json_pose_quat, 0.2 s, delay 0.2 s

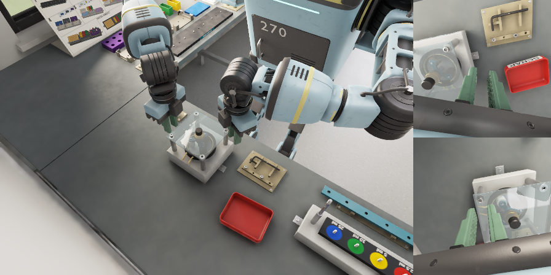R 549 -126 177, 0 0 -100, -100 -3 0, 19. L 475 47 179, 0 0 -100, 43 90 0, 18. Base. Camera 872 272 781, -46 -38 -80, -60 80 -3
{"right": {"position": [0.549, -0.126, 0.177], "rotation": [0.001, -0.719, 0.695, 0.000], "gripper": 0.019}, "left": {"position": [0.475, 0.047, 0.179], "rotation": [0.000, -0.219, -0.976, -0.001], "gripper": 0.018}, "base": [0.000, 0.000, 0.000]}

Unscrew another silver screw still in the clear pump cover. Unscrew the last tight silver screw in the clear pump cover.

{"right": {"position": [0.552, -0.131, 0.163], "rotation": [0.000, -0.707, 0.707, -0.001]}, "left": {"position": [0.435, -0.006, 0.175], "rotation": [-0.001, -0.534, -0.845, 0.001]}}
